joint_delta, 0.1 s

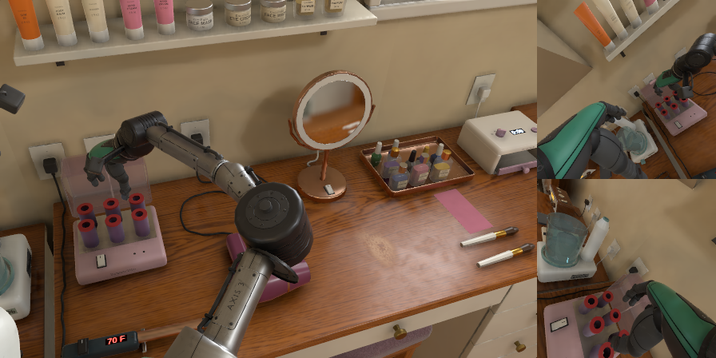R joints -46 132 60 83 118 -46 -13, 657 -201 943, 5 3 -100, 78 63 6, 62, tips 15 8 124, 24 85 126, 6 85 125, -10 41 61, -22 40 55. L joints 140 15 -81 87 88 -98 72, 494 -46 1151, 0 0 -100, -100 0 0, 96, tips 15 12 123, 21 -106 124, 4 -106 125, -13 -107 122, -28 -104 102. Torso joints 150. Camera -132 -250 1627, 70 -27 -67, -33 -94 4

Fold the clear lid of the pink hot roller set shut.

R479527499405501527516528t500484501i500516500m500518500r500500502l501500501 L500500500499500500500500
